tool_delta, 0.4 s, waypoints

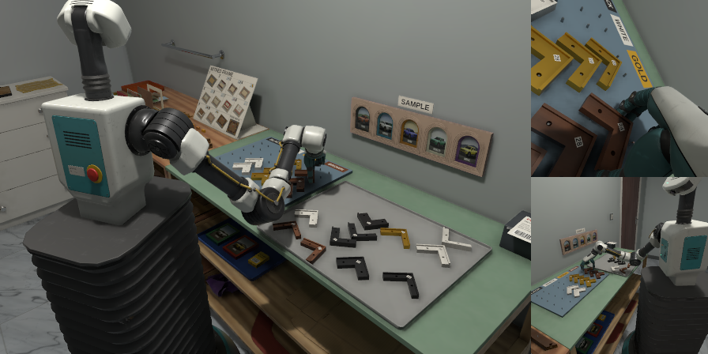R 124 712 1318, 1 100 2, 10 -3 99, 69, tips 16 6 124, 24 90 125, 6 90 125, -10 43 56, -22 42 51. Base. Camera 754, -3 47 88, 100 6 0

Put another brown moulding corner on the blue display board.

R500498514500499499485t502536493i499482499m499480497r500500500l500500500 B500500500
